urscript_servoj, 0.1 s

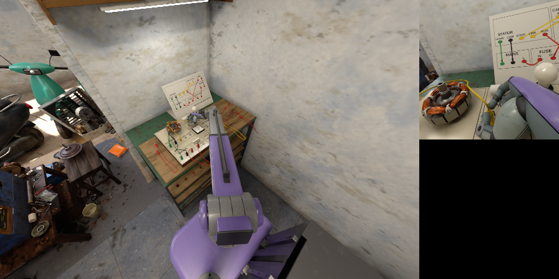R joints 39 78 213 60 -70 -30, 713 -290 928, 12 73 -67, 99 -17 0, 0, tips 21 34 105, 19 58 103, 7 32 70, -8 29 65, -17 31 57. Torso joints 697. Base. Head -42 50. Camera 14 118 1673, 48 -43 -76, -67 -74 0
servoj([0.6825, 1.3596, 0.213, 1.0430, -1.2246, -0.5290])
rq_move(255)
set_thumb([0.021, 0.034, 0.105])
set_index([0.019, 0.058, 0.103])
set_middle([0.007, 0.032, 0.070])
set_ring([-0.008, 0.029, 0.065])
set_little([-0.017, 0.031, 0.057])
set_torso([0.697])
set_base([0.000, 0.000, 0.0000])
set_head([-0.7339, 0.8659])

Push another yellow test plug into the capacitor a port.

rq_move(246)
set_thumb([0.020, 0.030, 0.104])
set_index([0.017, 0.065, 0.104])
set_middle([0.007, 0.032, 0.077])
set_ring([-0.009, 0.030, 0.070])
set_little([-0.017, 0.031, 0.062])
set_base([0.000, 0.000, 0.0005])
